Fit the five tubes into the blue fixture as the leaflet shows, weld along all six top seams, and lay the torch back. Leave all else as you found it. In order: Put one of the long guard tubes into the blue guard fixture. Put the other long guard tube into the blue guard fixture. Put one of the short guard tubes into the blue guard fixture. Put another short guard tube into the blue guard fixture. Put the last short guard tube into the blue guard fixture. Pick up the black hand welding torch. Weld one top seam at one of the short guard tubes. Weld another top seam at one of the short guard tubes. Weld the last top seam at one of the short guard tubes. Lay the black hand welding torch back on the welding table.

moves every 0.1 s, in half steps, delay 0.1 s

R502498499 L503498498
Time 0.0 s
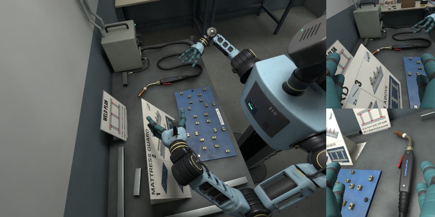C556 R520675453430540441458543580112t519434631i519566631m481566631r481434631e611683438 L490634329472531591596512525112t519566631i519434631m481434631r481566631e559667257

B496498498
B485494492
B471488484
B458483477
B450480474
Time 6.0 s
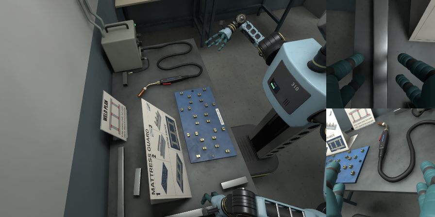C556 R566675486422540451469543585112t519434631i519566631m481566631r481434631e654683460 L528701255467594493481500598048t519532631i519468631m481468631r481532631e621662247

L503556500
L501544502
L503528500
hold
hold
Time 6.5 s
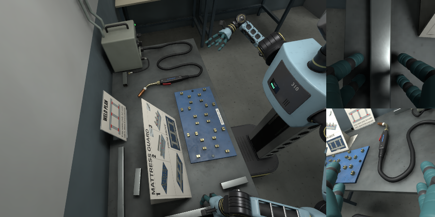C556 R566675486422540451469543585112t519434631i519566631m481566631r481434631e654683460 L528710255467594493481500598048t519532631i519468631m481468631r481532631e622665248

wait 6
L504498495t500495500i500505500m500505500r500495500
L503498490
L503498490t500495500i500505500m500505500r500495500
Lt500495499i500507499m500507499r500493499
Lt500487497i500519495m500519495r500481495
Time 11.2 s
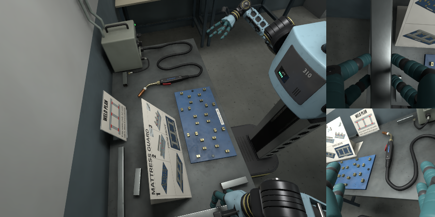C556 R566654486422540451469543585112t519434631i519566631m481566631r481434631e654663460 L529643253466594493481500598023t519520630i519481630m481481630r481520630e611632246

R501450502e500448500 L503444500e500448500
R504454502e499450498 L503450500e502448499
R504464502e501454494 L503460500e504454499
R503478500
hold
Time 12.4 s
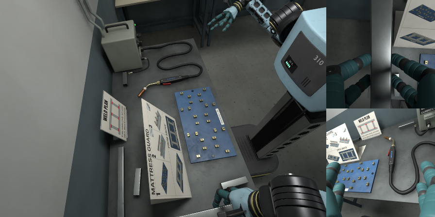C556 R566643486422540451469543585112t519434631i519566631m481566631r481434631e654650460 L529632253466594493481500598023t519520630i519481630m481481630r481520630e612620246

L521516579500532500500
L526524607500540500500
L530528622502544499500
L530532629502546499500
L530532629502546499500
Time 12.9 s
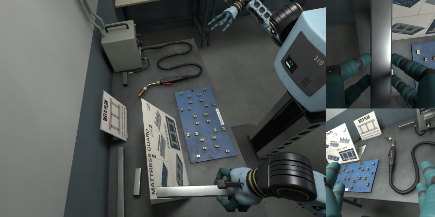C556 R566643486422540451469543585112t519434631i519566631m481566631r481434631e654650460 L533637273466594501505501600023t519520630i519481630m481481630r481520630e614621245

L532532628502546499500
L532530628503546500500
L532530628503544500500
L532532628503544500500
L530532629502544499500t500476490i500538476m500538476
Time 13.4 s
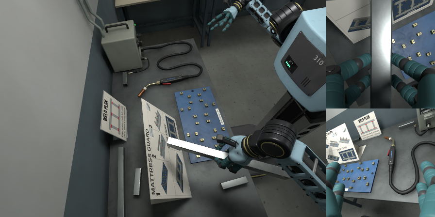C556 R566643486422540451469543585112t519434631i519566631m481566631r481434631e654650460 L539645300468594512537501593023t519520630i519481630m481481630r481520630e609627250

L529532628502544499500
L529534628502544499500
L531536626501546502500e453540554
L531540624501546502500
L530542622501546502500
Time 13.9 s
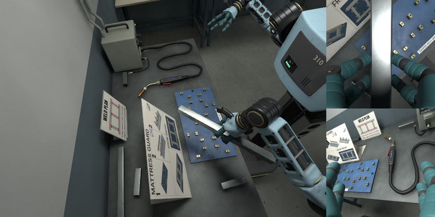C556 R566643486422540451469543585112t519434631i519566631m481566631r481434631e654650460 L545653328474594522565501576023t519520630i519481630m481481630r481520630e598635260

L529548620502544499500
L527554619502544499500
L527562614502544499500
L526570607503546500500
L525578598503546500500
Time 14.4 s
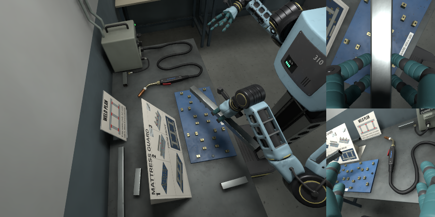C556 R566643487422540451469543585112t519434631i519566631m481566631r481434631e654650460 L550666353483594529586500550023t519520630i519481630m481481630r481520630e590641274

L523590585501546502500e496536555
L518604569501546502500
L514610549501540502500
L509608526503530500500
L507592510503518500500
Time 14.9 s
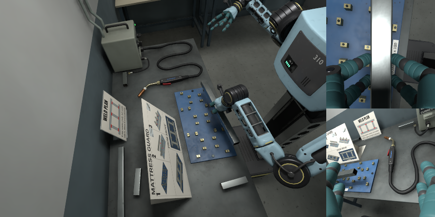C556 R566643487422540451469543585112t519434631i519566631m481566631r481434631e655650460 L554685369493594533598500522023t519520630i519481630m481481630r481520630e590647283

L504570499
L503544498
L502522496
hold
hold
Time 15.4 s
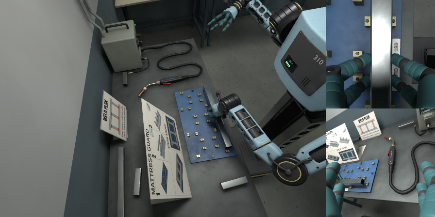C556 R566643487422540451469543585112t519434631i519566631m481566631r481434631e655650460 L555700371495594534599500514023t519520630i519481630m481481630r481520630e593650284

hold
hold
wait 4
L502500499500502497500
L501506502501502494500
L501512502
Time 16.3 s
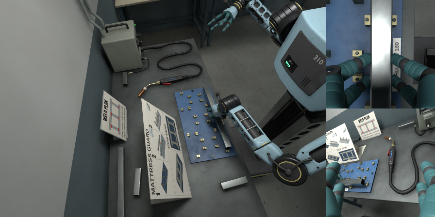C556 R566643487422540451469543585112t519434631i519566631m481566631r481434631e654650460 L555701371496594534599499514023t519520630i519481630m481481630r481520630e593650284

L503516500500500497500
L502516499
L503516498
L502514499
L503514498
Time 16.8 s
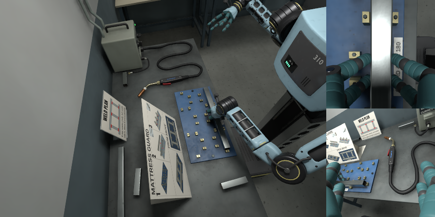C556 R566643487422540451469543585112t519434631i519566631m481566631r481434631e654650460 L554705371498594534599497514023t519520630i519481630m481481630r481520630e593651285

hold
hold
R502498499
hold
hold
hold
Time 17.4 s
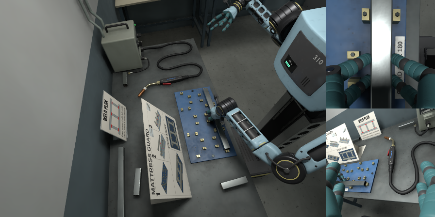C556 R566643487422540451469543585112t519434631i519566631m481566631r481434631e654650460 L554707371498594534599497514023t519520630i519481629m481481630r481520630e593652285

L504500499t500488496i500521491m500521491r500479492
L504498499t500500501i500499500m500499500r500499500
Lt500502500i500498500m500498500r500502500
Lt500504500i500496500m500496500r500504500
Lt500509500i500492501m500491501r500509500
Lt500509500i500490501m500490501r500509500
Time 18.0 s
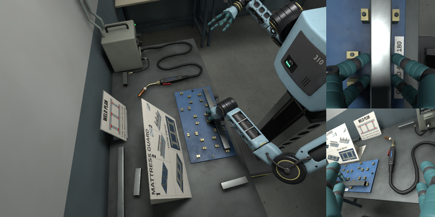C556 R566643487422540451469543585112t519434631i519566631m481566631r481434631e654650460 L555706371498594534599497514031t519524630i519477630m481477630r481524631e593651285

Lm500491501
Lm500490501
Li500498500m500489501
L498500497m500488501
Lm500487501
Lm500487501
L496490498m500486501
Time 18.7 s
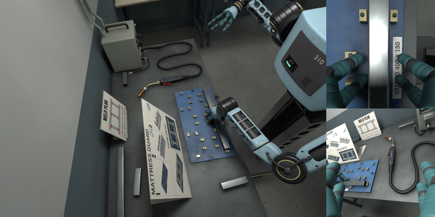C556 R566643487422540451469543585112t519434631i519566631m481566631r481434631e654650460 L555706371498594534599497514048t519532631i519468631m481473630r481531631e593652285

L495474496m500485501
L495452496m500485501
L498426497e485484496
L500414497m500501500e483482497
L502414499m500508500e483482500
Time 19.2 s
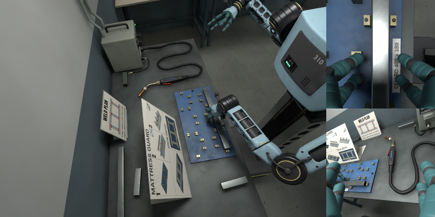C556 R566643487422540451469543585112t519434631i519566631m481566631r481434631e654650460 L554699371498594534599497514048t519532631i519468631m481459631r481531631e592650284

L502434499m500509500
L502462499
hold
hold
hold
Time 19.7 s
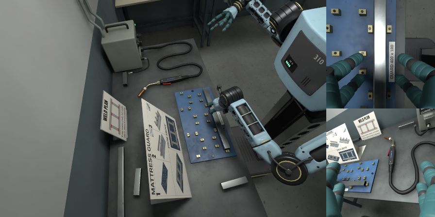C556 R566643487422540451469543585112t519434631i519566631m481566631r481434631e654650460 L554687371498594534599497514048t519532631i519468631m481467631r481532631e589647284

B500500499
B505504492
B514511480
B524518465
B533524451
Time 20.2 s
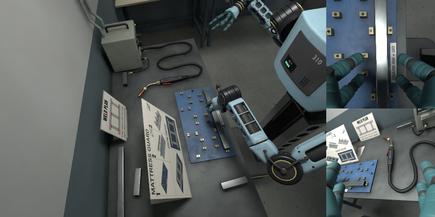C556 R569643487420540456474543586112t519434631i519566631m481566631r481434631e655650454 L551687372500594534600498508048t519532631i519468631m481467631r481532631e580647282

L495502494 B540529441
B546533433
B549534428
B550535427
B549534429
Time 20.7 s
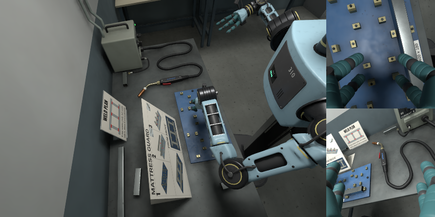C556 R576643483412540475494543590112t519434631i519566631m481566631r481434631e654650435 L533687375508594534599497486048t519532631i519468631m481467631r481532631e547647281

B545532434
B539528442
B531523453
B523516466
B513509481
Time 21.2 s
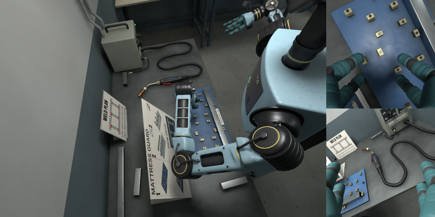C556 R581643478409540494513543589112t519434631i519566631m481566631r481434631e647650413 L516687382515594531594497465048t519532631i519468631m481467631r481532631e508647289

hold
hold
hold
hold
hold
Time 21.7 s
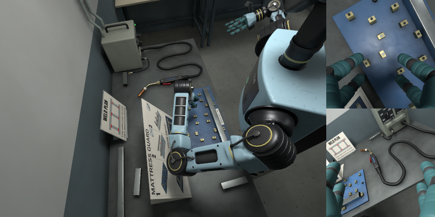C556 R583643478408540496515543589112t519434631i519566631m481566631r481434631e646650411 L516687383515594531593497463048t519532631i519468631m481467631r481532631e503647290

hold
hold
hold
hold
Le482476499
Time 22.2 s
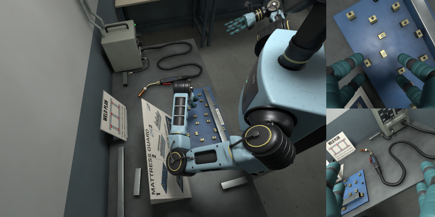C556 R582643478409540496515543589112t519434631i519566631m481566631r481434631e646650411 L515687383515594531593497463048t519532631i519468631m481467631r481532631e503647290

Le462450498
Le447426499
Lt500500501e448416503
Le453414507
Le458410511
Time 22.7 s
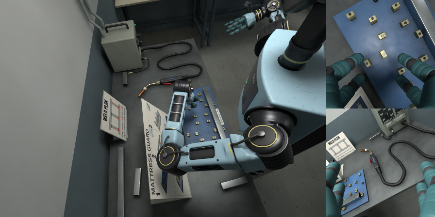C556 R582643478409540496515543589112t519434631i519566631m481566631r481434631e646650411 L515687383515594531593498463048t519532631i519468631m481467631r481532631e496637290

Le469426512
hold
hold
hold
hold
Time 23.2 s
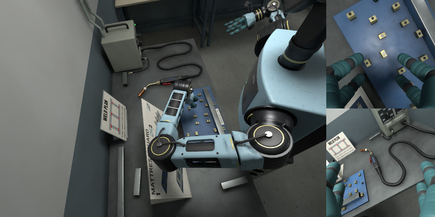C556 R582643478409540496515543589112t519434631i519566631m481566631r481434631e646650411 L515687383515594531593497463048t519532631i519468631m481467631r481532631e490624292

L500460497
L500420497
L502384499
L500370497
L498364494500498500500
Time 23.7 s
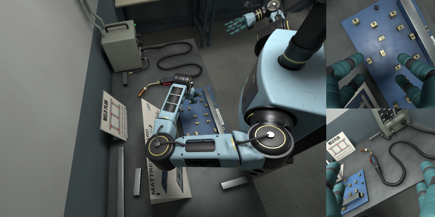C556 R582643478409540496515543589112t519434631i519566631m481566631r481434631e646650411 L515674383515594531593497463048t519532631i519468631m481467631r481532631e488619292

L492364486500494500500
L478374467500490500500
L460388445500488500500
L442406424500488500500
L429424410498488501500e507462408
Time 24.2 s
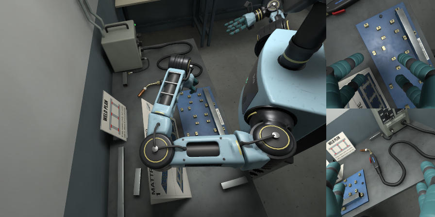C556 R582643478408540496515543589112t519434631i519566631m481566631r481434631e646650411 L509645376512594533595498470048t519532631i519468631m481467631r481532631e486606283

L422442401498488501500
L420456397497486500500
L418468394497486500500
L415476391498486501500
L414482389498488501500
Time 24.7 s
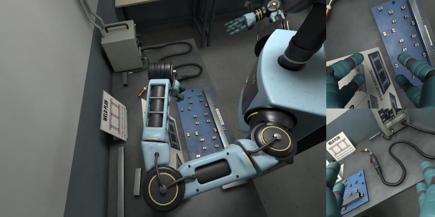C556 R582643478409540496515543589112t519434631i519566631m481566631r481434631e646650411 L493636357509594533598498478048t519532631i519468631m481467631r481532631e490602266

L414486389498488501500
L412492391498488501500
L412496391498486501500
L412498391498486501500
L414502389498486501500
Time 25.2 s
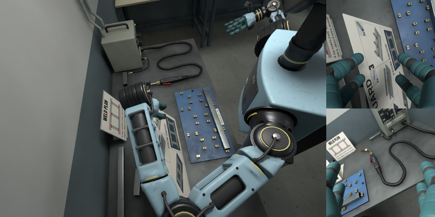C556 R582643478409540496515543589112t519434631i519566631m481566631r481434631e646650411 L472633332505594534599498488048t519532631i519468631m481467631r481532631e500603246

L414504389498486501500
L414508389498486501500e530496466
L414512389498486501500e524496472
L414516389500486503500e519498481
L415524391500486503500e512502486
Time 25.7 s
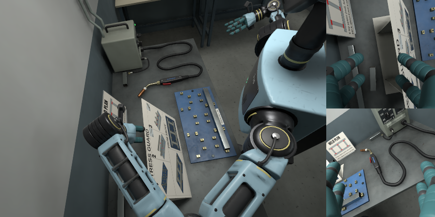C556 R582643478409540496515543589112t519434631i519566631m481566631r481434631e646650411 L455635311502594535600498497048t519532631i519468631m481467631r481532631e506602240

L416530393498486501500e505504494
L418540394497486502500
L421552399497486502500
L427570407498486504500
L438588419500486503500
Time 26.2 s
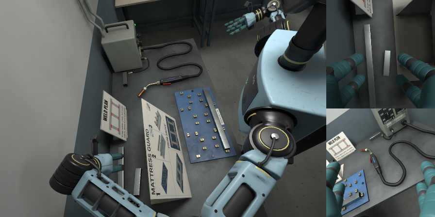C556 R582643478409540496515543589112t519434631i519566631m481566631r481434631e646650411 L435644288498594535600499508048t519532631i519468631m481467631r481532631e506604240

L453608440498486504500
L472622461497488502500
L487620479
L497604490
L502568496
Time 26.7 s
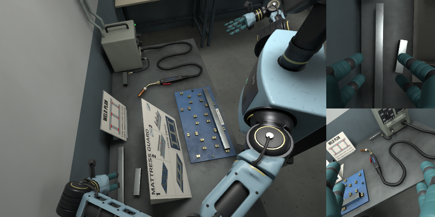C556 R582643478409540496515543589112t519434631i519566631m481566631r481434631e646650411 L429666280496594534599499515048t519532631i519468631m481467631r481532631e505609241

L503534498
hold
hold
hold
hold
hold
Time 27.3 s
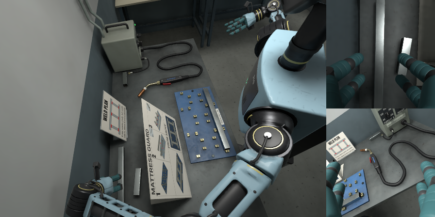C556 R582643478409540496515543589112t519434631i519566631m481566631r481434631e646650411 L429672279495594534599500515048t519532631i519468631m481467631r481532631e505611242

hold
L503498500
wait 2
L503536500
L503574500
L506606501500502500500
L504616499
L502616499
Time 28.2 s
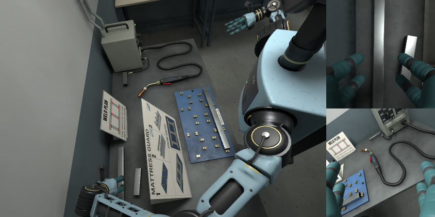C556 R582643478409540496515543589112t519434631i519566631m481566631r481434631e646650411 L429687280496594534599500514048t519532631i519468631m481467631r481532631e504616244

L497606500
L494588499
L493570498
L493554498500500503500
L498544497
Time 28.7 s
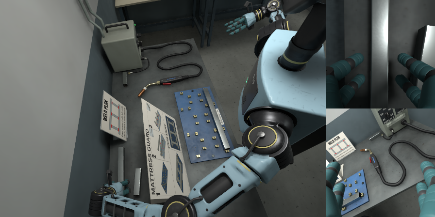C556 R582643478409540496515543589112t519434631i519566631m481566631r481434631e646650411 L428706280496594534599499514048t519532631i519468631m481467631r481532631e500625253

L499528498
hold
hold
hold
Lt500493500i500506501m500506500r500495501
Lt500487500i500512501m500512500r500489501
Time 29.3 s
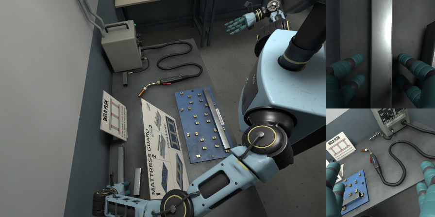C556 R582643478409540496515543589112t519434631i519566631m481566631r481434631e646650411 L428710279495594534599500514048t519532631i519468631m481468631r481531631e500627255

Lt500487499i500512500m500512499r500489500
Lt500494500i500506500m500506500r500495500
Lt500500499i500505500m500506500r500494500
Lt500493498i500510497m500509498r500491498
Lt500481493i500527489m500525490r500475490
Lt500472486i500539477m500538478r500462478
L503494500t500471485i500540475m500539476r500461476
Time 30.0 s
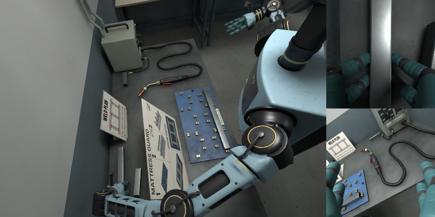C556 R582643478409540496515543589112t519434631i519566631m481566631r481434631e646650411 L428710279495594534599500514024t519520631i519480631m481480631r481520631e500627255

L507462500t500473487i500539477m500537478r500463479e505474474
L513426501i500539476m500538477e516456451
L524390502i500540476r500463478e523438433
L535368504
L541360505
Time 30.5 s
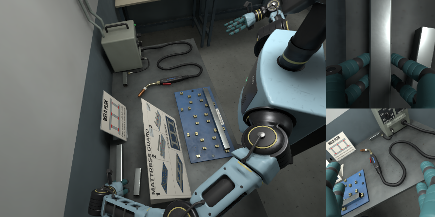C556 R582643477409540496515543589112t519434631i519566631m481566631r481434631e646650411 L430695280495594533599501514023t519519630i519480631m481480631r481519630e504618245

L541358505
L535358504502502499500
L528358504
L518356507
L514358509
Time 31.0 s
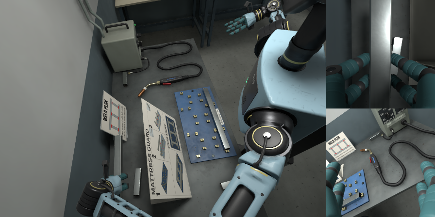C556 R582643478409540496515543589112t519434631i519566631m481566631r481434631e646650411 L437669281494594534599501514023t519519630i519480631m481480631r481519630e511609236

L523364525
L542376544
L560394565
L575412579
L586432591
